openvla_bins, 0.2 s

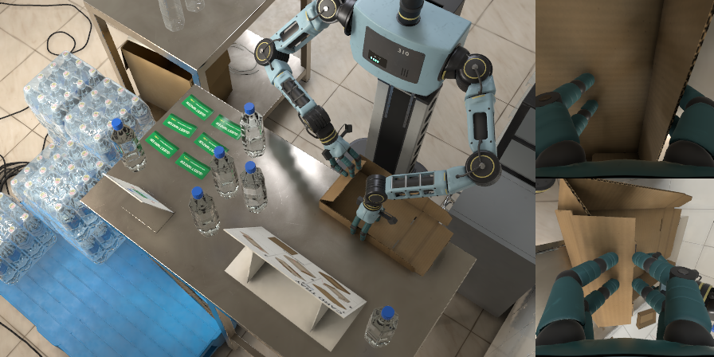R 275 -28 1967, 56 71 43, 54 8 -84, 15, tips 19 -15 130, 19 16 131, -19 17 130, -19 -15 130. L 322 151 1964, -1 54 84, -62 66 -43, 73, tips 19 47 131, 19 -42 131, -19 -43 131, -19 47 131. Base. Camera 1840, -5 -47 -88

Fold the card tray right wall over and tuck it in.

128 128 130 135 121 131 0 128 138 124 128 113 121 128 113 121 128 143 121 128 128 128 128 128 128 175 128 128 128 128 128 128 128 128 128 128 128 128 128 128 128
